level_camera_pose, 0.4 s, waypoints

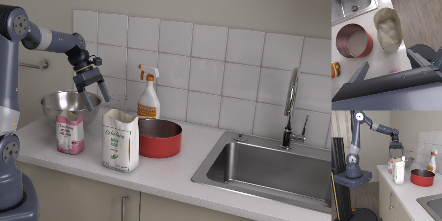R -206 547 1544, 44 88 -19, -37 -1 -93, 110. Camera 762, 2 34 94, 100 -6 0
R448637636544588481463499407110

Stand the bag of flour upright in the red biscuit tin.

R463652623542588478457499410110
